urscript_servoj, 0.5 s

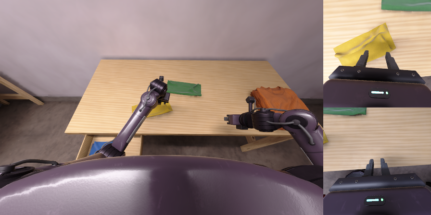R joints -36 53 33 130 -71 -35 95, 380 -369 962, 46 -1 -89, 0 -100 1, 20. L joints 17 -2 -32 94 -2 -94 21, 524 12 923, 29 -3 -96, -22 -98 -4, 50. Torso joints 804. Base. Head 0 58. Camera 117 5 1500, 53 0 -85, 0 -100 0
servoj([-0.6323, 0.9251, 0.5702, 2.2613, -1.2409, -0.6036, 1.6535]) # right
rq_move(209) # right
servoj([0.3022, -0.0287, -0.5561, 1.6330, -0.0341, -1.6388, 0.3697]) # left
rq_move(138) # left
set_torso([0.804])
set_base([0.000, 0.000, 0.0000])
set_head([0.0000, 1.0139])

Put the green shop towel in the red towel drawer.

servoj([-0.6351, 0.9235, 0.5738, 2.2653, -1.2430, -0.6037, 1.6551]) # right
servoj([0.3014, -0.0282, -0.5561, 1.6360, -0.0340, -1.6399, 0.3696]) # left
set_base([0.081, -0.097, 0.0337])
